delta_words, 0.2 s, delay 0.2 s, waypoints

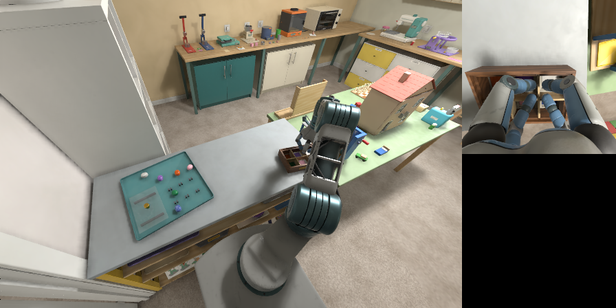R 413 702 657, 1 100 1, 85 -1 -53, 23, tips 0 -21 157, 21 0 158, 0 21 158, -21 0 157. Base. Head -25 49. Camera 1564, 0 75 66, 100 0 0

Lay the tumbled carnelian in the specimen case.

R up 11 tipaway 0 close 1t500500500i501500500m500500500r500500500 B500500500
